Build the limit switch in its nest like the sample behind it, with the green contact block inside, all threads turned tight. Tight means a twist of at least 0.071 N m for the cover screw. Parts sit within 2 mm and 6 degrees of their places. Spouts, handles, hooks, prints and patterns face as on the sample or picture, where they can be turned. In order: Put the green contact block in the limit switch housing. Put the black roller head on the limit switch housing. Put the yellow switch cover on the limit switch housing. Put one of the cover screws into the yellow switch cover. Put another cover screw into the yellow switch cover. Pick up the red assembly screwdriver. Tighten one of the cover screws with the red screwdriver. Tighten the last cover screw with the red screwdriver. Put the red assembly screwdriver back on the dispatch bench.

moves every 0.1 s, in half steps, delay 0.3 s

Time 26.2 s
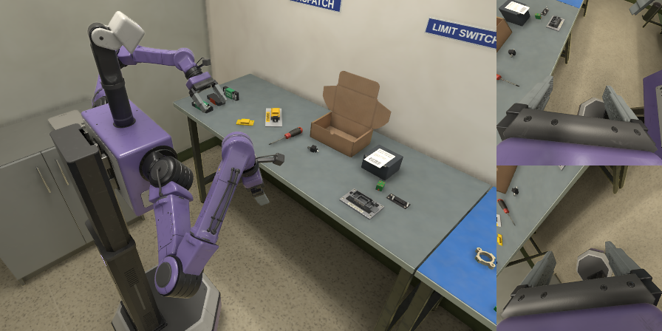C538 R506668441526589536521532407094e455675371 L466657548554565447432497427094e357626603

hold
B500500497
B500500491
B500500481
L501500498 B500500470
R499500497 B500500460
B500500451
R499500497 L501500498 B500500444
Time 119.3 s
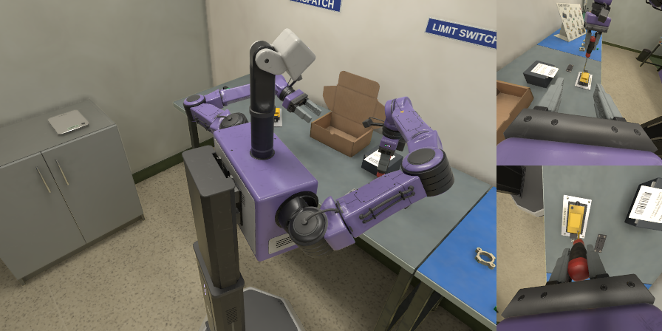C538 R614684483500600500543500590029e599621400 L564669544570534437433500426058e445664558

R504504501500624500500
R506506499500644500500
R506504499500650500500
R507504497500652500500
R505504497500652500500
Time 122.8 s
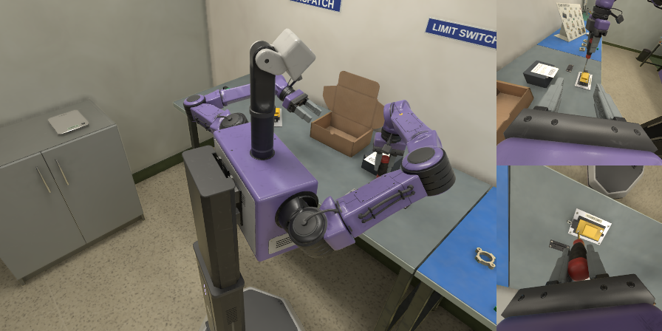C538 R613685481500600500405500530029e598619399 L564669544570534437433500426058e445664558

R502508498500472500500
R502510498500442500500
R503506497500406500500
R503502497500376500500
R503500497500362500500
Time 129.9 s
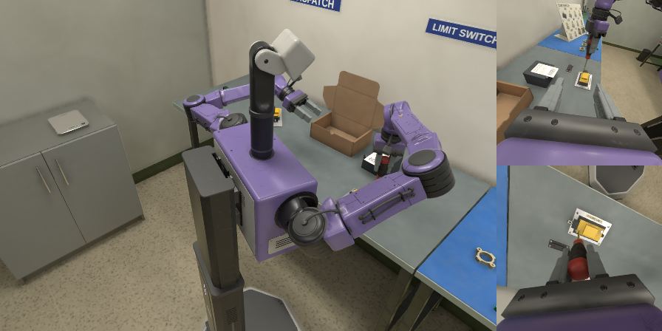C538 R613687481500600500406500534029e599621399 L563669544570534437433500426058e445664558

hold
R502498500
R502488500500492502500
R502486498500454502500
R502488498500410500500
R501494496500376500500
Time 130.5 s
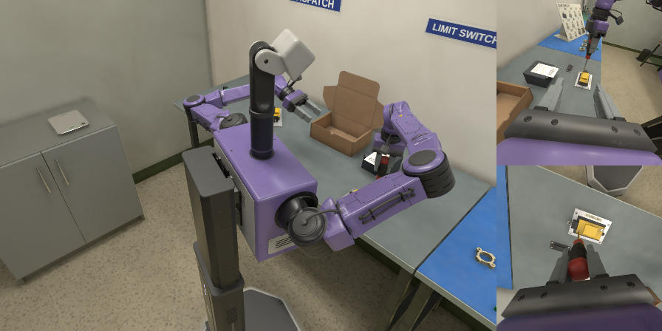C538 R613687481501600500407500536029e599621399 L563669544570534437433500426058e445664558

R503498497498358500500
R505500497498352500500
R504500499500350500500
R504500499500350500500
R504498499500350498500
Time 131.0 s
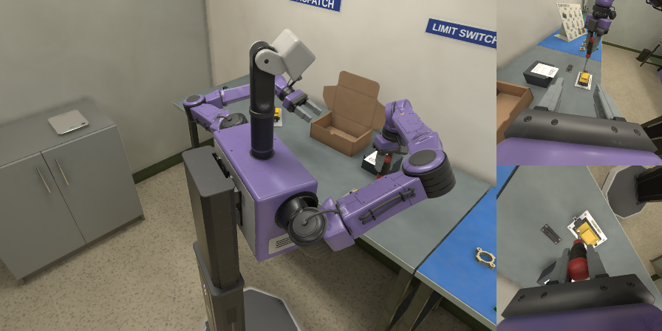C538 R614685481500600500408500461029e599621399 L564669544570534437433500426058e445664558

R504498501500350498500
R504498501500350498500
R503500503500350500500
R503500503500350500500
R501500504500350500500
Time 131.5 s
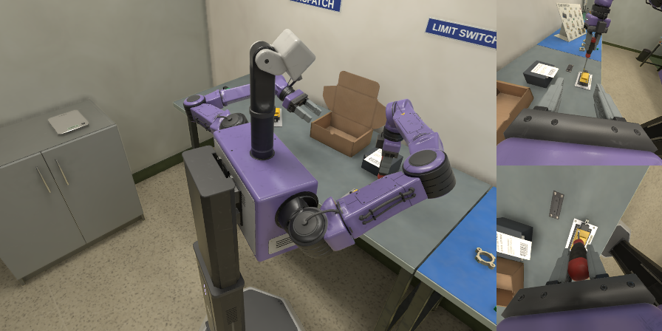C538 R615685481500600500485500401029e599621399 L564669544570534437433500426058e445664558

R501500504500350500500
R499500504500350500500
R499500504500348500500
R499500504500348500500
R497498503500350500500
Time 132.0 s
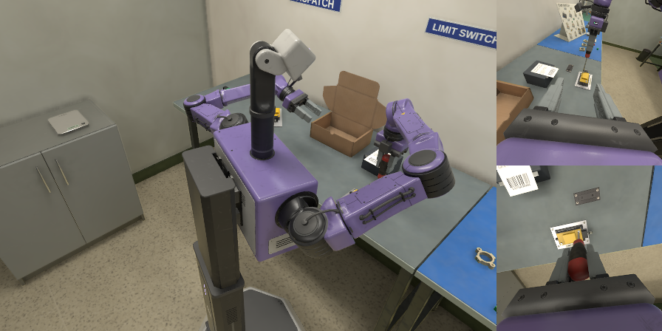C538 R615685482500600500570500428029e599622400 L564669544570534437433500426058e445664558

R497498503500350500500
R496498501500350500500
R496500501500350500500
R496500501500350500500
R496500499500350500500
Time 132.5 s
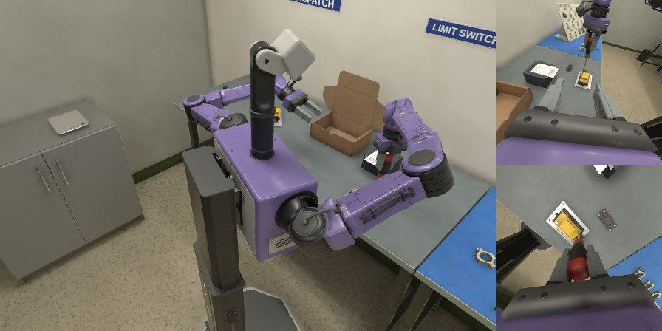C538 R615685482500600500597500523029e599622400 L564669544570534437433500426058e445664558

R496502499500356500500
R496510499500394500500
R498518500500446500500
R500518500500520500500
R502514498500582500500e500498502
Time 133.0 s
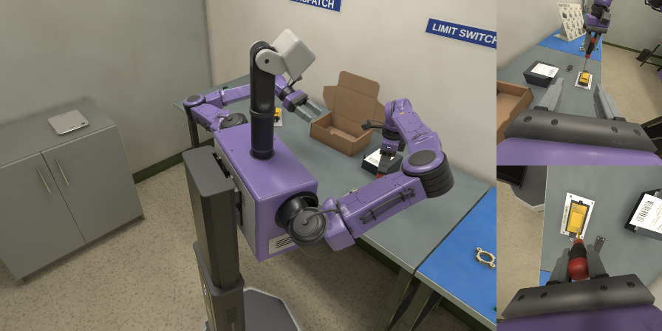C538 R614685483500600500533500594029e599622400 L564669544570534437433500426058e445664558

R504514499500624500500
R506514499500644502500
R506512499500650502500
R506512499500652502500
R505512497500654502500
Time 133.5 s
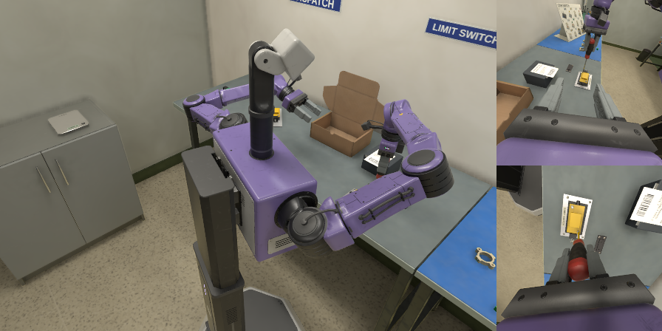C538 R614686483501600501565499576029e599622400 L563669544570534437433500426058e445664558

R503512497500654502500
R503512497500654502500
R501512496500652502500
R501512496502652502500
R501512496502652502500
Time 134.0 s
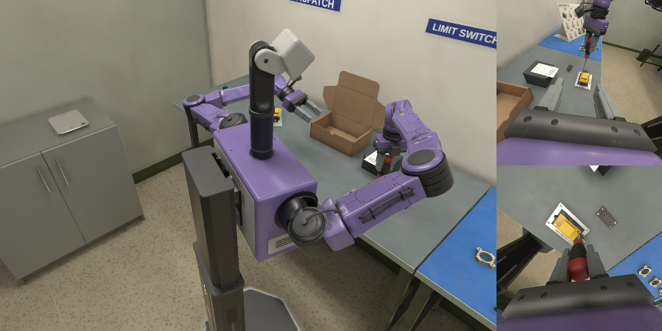C538 R615686482501600500600499494029e599622400 L563669544570534437433500426058e445664558

R499512496502654502500
R499512496500654502500
R499512496500654502500
R499512496500654502500
R498508498500652500500
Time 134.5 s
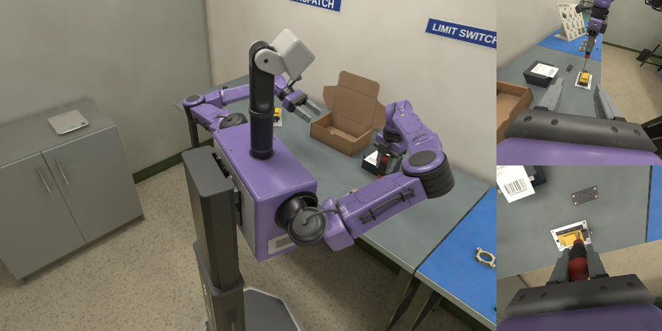C538 R615686481500600500538500407029e599622399 L563669544570534437433500426058e445664558

R498508498500652500500
R498508500500652500500e498496500
R498508500500652500500
R498508500500652500500
R498506502500652500500
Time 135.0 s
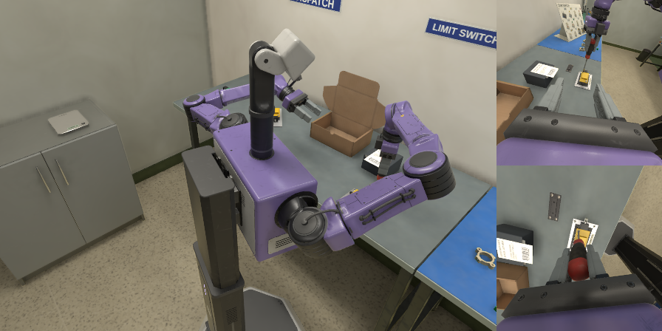C538 R614687481500600500440500420029e600622399 L563669544570534437433500426058e445664558

R498506502500652502500
R498506502500646502500
R500506502500608502500
hold
hold
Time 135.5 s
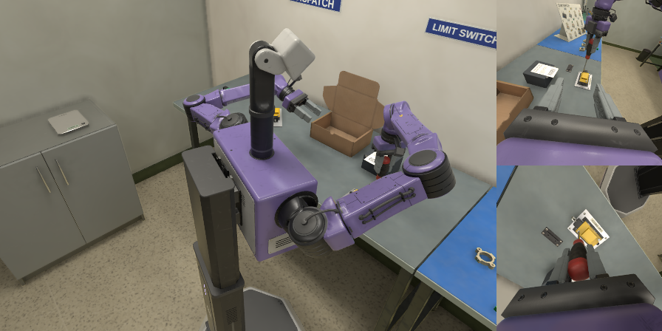C538 R614687481501600500400501499029e599622399 L563669544570534437433500426058e445664558

hold
R500506498500504502500
hold
hold
hold
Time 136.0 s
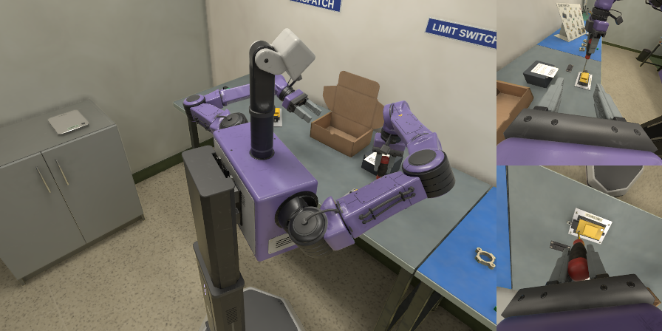C538 R613687482501600500406501535029e599622399 L563669544570534437433500426058e445664558

R500496500
R502488500500492502500
R502486500500456502500
R502488498500410500500
R501494496500376498500
R503498497500358498500
R505498497500352500500
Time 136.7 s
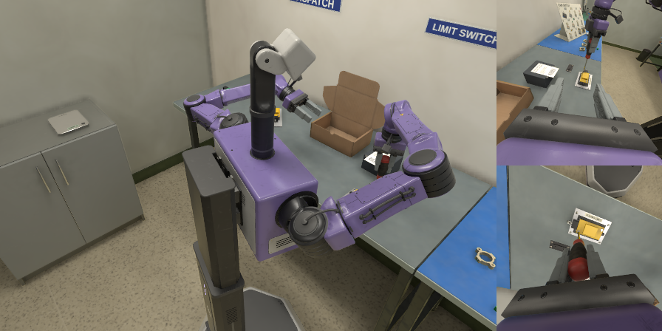C538 R614686482500600500403500525029e599621399 L564669544570534437433500426058e445664558

R504500499498350500500
R504500499498350500500
R502500500500350498500
R504500501500350500500
R504498501500350500500
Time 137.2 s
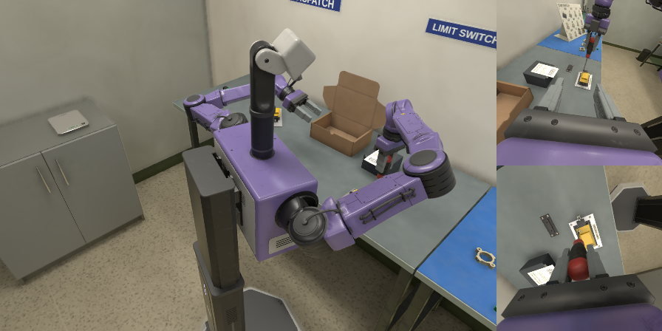C538 R614685481500600500424500435029e599621399 L564669544570534437433500426058e445664558

R504500501500350500500
R503500503500350500500
R501500504500350500500
R501498504500348500500
R499500504500348500500
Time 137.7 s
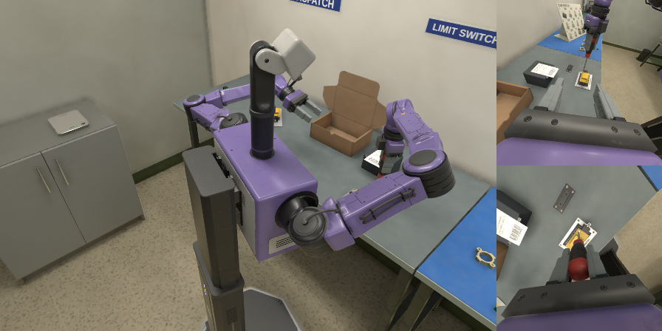C538 R615685481500600500506500400029e599622400 L564669544570534437433500426058e445664558

R499500504500348500500
R498500502500350500500
R498500502500350500500
R496500501500350500500
R496500501500350500500
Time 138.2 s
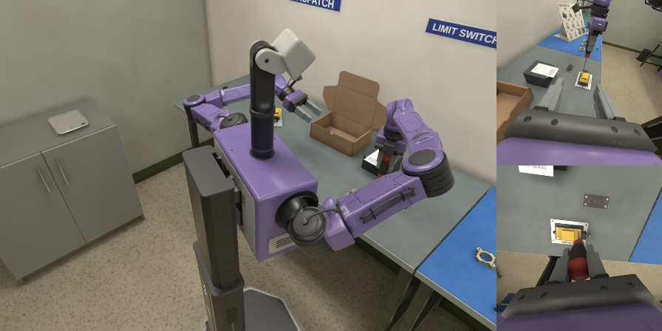C538 R615685482500600500593500463029e599622400 L564669544570534437433500426058e445664558

R496498501500350500500
R496498501500350500500
R496498501500350500500
R496502499500356500500
R498510500500394500500
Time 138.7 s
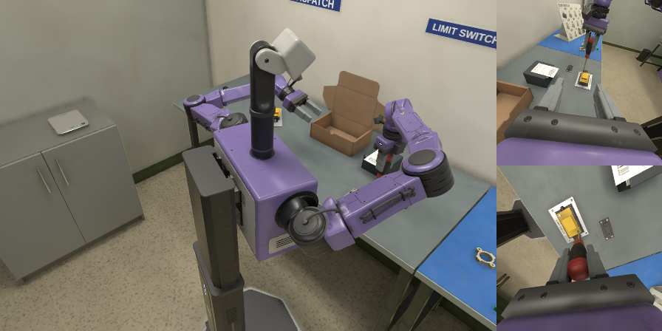C538 R615685483500600500580500560029e599622400 L564669544570534437433500426058e445664558

R500518498500446500500
R502518500500522500500
R502514500500584500500
R504514501500626500500
R506514499500646502500
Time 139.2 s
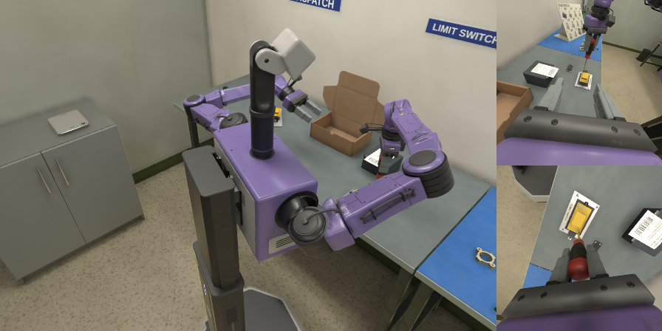C538 R614686483500600500519500598029e600623400 L563669544570534437433500426058e445664558

R506512499500652502500e500502502
R504512499502654502500
R504512499500654502500
R503512497500656502500
R503512497502656502500
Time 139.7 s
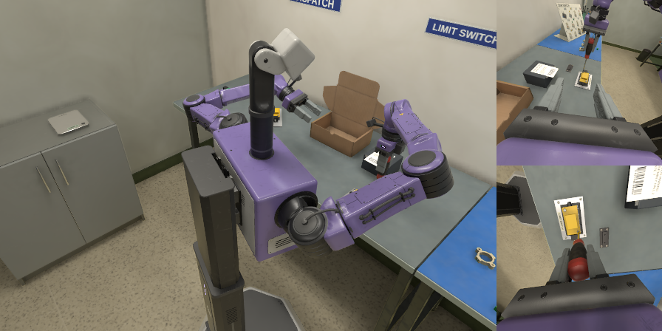C538 R615686483501600500586499552029e599623401 L563669544570534437433500426058e445664558

R501512496502656502500
R501512496502654502500
R501512496500648502500
R500512498500608502500
R500512498500564502500
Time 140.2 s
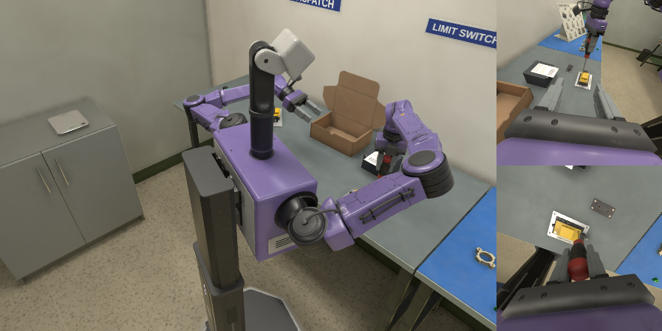C538 R615686482501600500588500452029e600623400 L563669544570534437433500426058e445664558

hold
hold
hold
hold
R500510500498492502500
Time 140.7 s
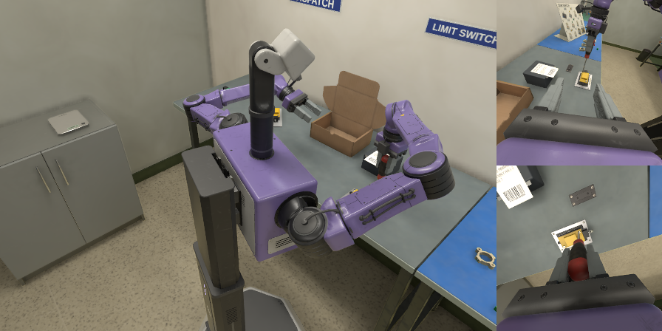C538 R615686482501600501548500412029e600623399 L563669544570534437433500426058e445664558

R500508500498484502500
R500500500498484502500
R498494500500484502500
R498492500500458500500
R498492500500426500500
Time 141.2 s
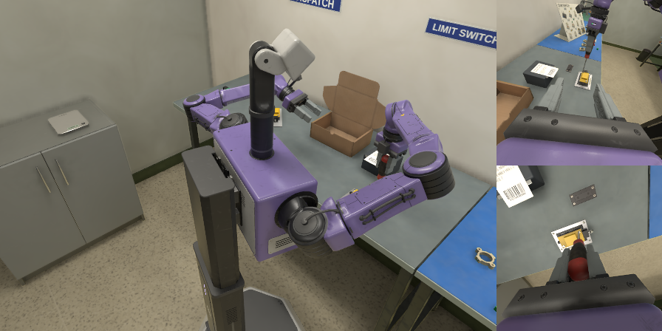C538 R615686482500600500553500415029e600623400 L563669544570534437433500426058e445664558

R498494502500396500500
R498498502500384500500
R499498504500378500500
R500500502500376500500
R498500502500376500500
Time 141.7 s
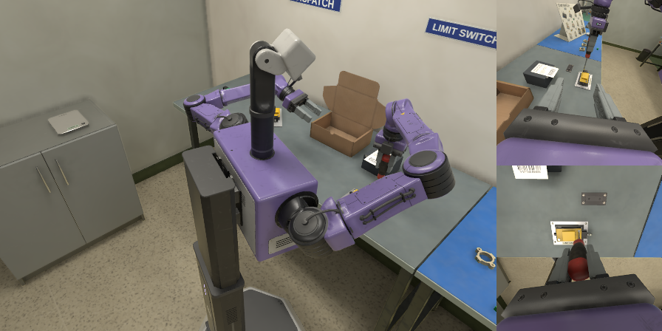C538 R615685482500600500586500450029e599622400 L563669544570534437433500426058e445664558

R498500502500376500500
R496500501500376500500
R498502500500382500500
R498510500500414500500
R500518500500456500500
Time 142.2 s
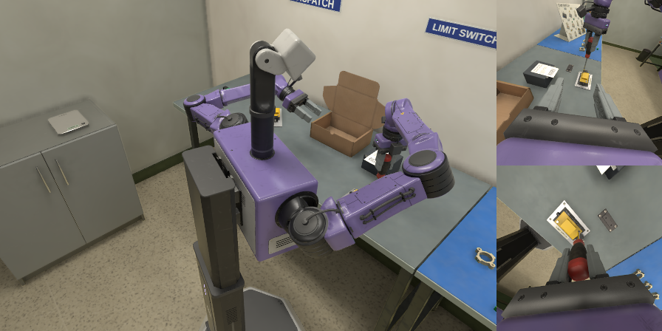C538 R614685482500600500595500531029e599622400 L564669544570534437433500426058e445664558

R500518500500518500500
R502512498500568500500
R502512498500602500500
R504512499500618502500e500500500
R504512499500624502500
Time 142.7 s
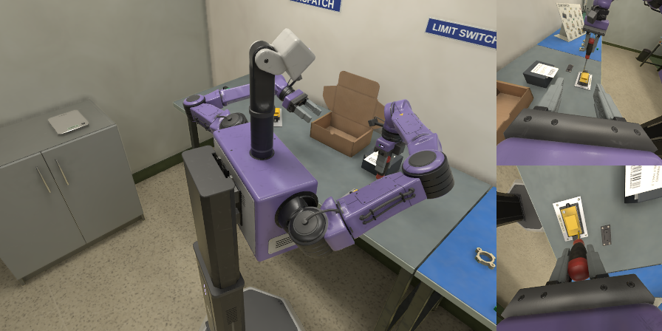C538 R614686482500600500585500552029e600623400 L563669544570534437433500426058e445664558

R505512497500620502500
R502512498500588500500
R500512498500552500500
hold
hold
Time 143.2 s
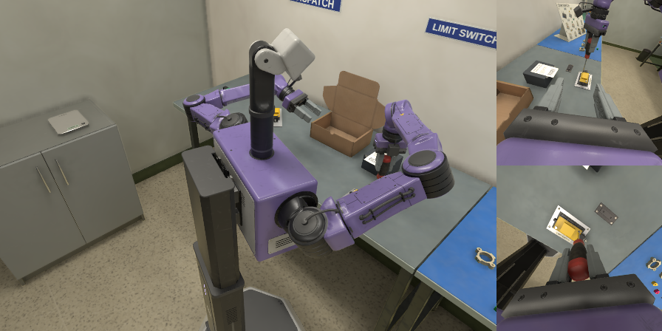C538 R615686482500600501598500479029e600622400 L563669544570534437433500426058e445664558

hold
hold
R502502498
R501494496500496502500
R501492496498464502500
R500492498498428502500
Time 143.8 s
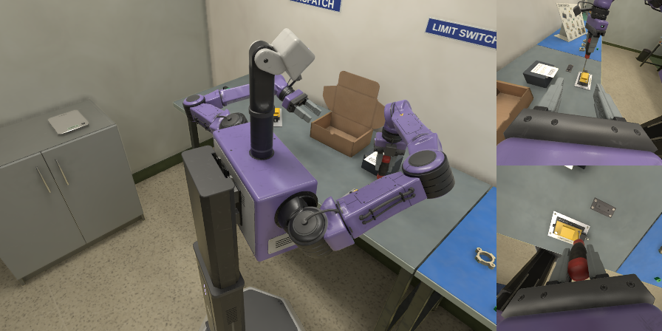C538 R614686482501600501595499470029e600622400 L563669544570534437433500426058e445664558

R498492500500396500500
R498496502500382500500
R498498502500378500500
R500500500500376500500
R500500500500376500500
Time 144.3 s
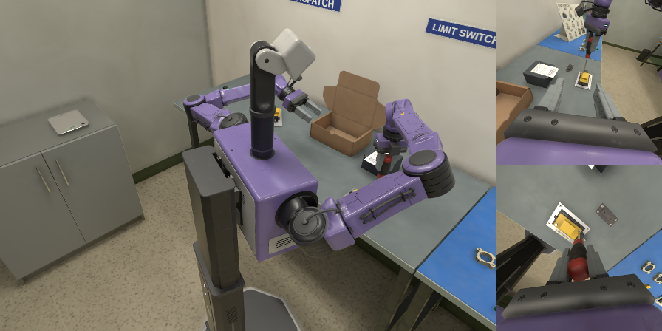C538 R614685482500600500600500507029e599622400 L564669544570534437433500426058e445664558

R498500500500376500500
R498500500500376500500
R498500500500382500500
R498500500500412500500
hold
